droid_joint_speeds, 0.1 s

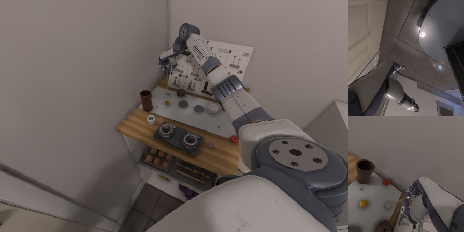R joints 65 41 -24 52 65 -82 -37, 695 -440 1012, 0 0 -100, 87 50 0, 0, tips 17 36 106, 19 53 107, 6 43 70, -10 40 62, -21 40 56. L joints 20 33 -83 80 58 -92 70, 118 216 583, -98 2 -21, -20 -46 87, 96, tips 15 12 123, 21 -106 124, 4 -106 125, -13 -107 122, -28 -104 102. Torso joints 702. Base. Head -37 47. Camera 114 -48 1413, 55 -41 -73, -60 -80 0

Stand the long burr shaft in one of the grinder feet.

[0.05, 0.00, -0.01, 0.00, -0.01, -0.05, 0.02, 1.00, 0.000, 0.000, 0.000, 0.008, -0.010, 0.001, 0.000, 0.001, -0.018, 0.000, -0.001, -0.016, -0.001, 0.010, -0.009, 0.00, 0.00, 0.00, 0.00, 0.00, 0.00, 0.00, 0.00, 0.000, 0.000, 0.000, 0.000, 0.000, 0.000, 0.000, 0.000, 0.000, 0.000, 0.000, 0.000, 0.000, 0.000, 0.000, 0.000, 0.000, 0.000, 0.00, 0.00, 0.00]
